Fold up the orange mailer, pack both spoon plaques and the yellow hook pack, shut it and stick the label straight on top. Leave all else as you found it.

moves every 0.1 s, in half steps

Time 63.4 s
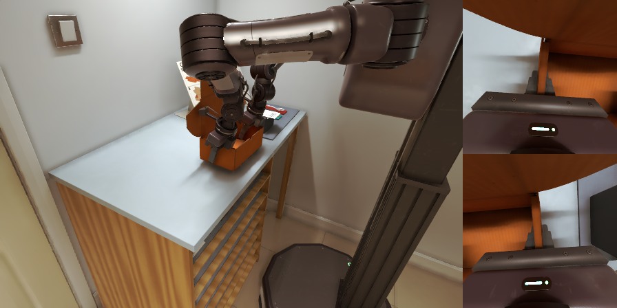C530 R518618490471594518552500586009e581519530 L490618444472594517551500586009e494515370

hold
hold
hold
R498498497500500500500 L499498496
R484500492500498500500 L485500491
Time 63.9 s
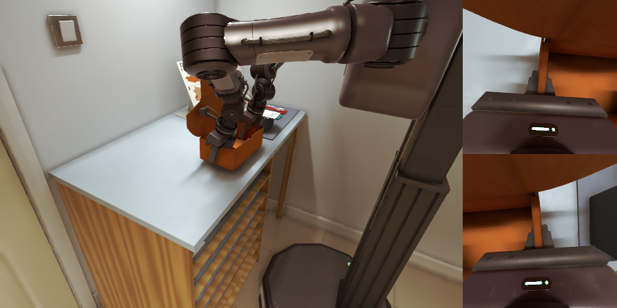C530 R518618490471594517551500586009e581519530 L490618444472594516551501586009e494515370

R467500487 L471502485501498502500
R452500481502496499500 L457502478501496502500
R444500477502496499500 L452502474501494502500
R447504478500496500500 L454504473501494502500
R454506480500496500500 L460508478
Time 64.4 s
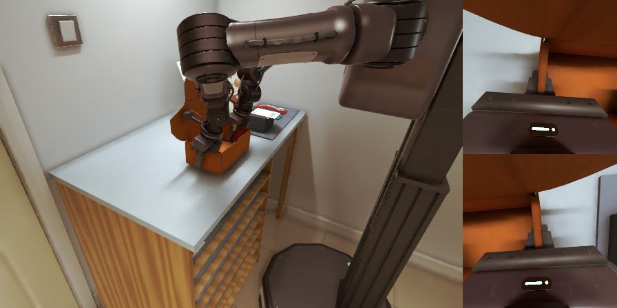C530 R504620485471594516548500588009e572521523 L478620438471594516548500588009e494514363

R474514490 L477514487e501504502
R492518496 L494518495501498502500e500504510
R501512502 L501512502e499506506
hold
hold
